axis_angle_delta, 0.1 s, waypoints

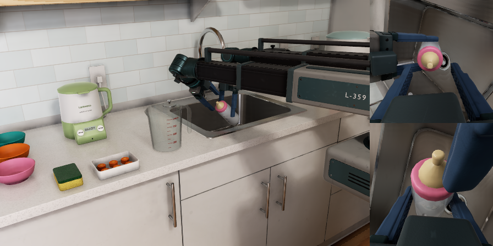R 769 101 938, -2 11 -99, 98 21 0, 54. L 756 176 1008, 15 -70 -70, -36 62 -70, 62. Camera -271 901 1386, 81 -46 -35, -51 -86 -4

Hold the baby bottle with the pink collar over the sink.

right position: 0.1 0.1 0.0; rotation: 0.56 -0.80 -0.23 0.3; gripper: 4.7
left position: -0.1 0.1 0.0; rotation: 0.07 -0.41 0.91 0.1
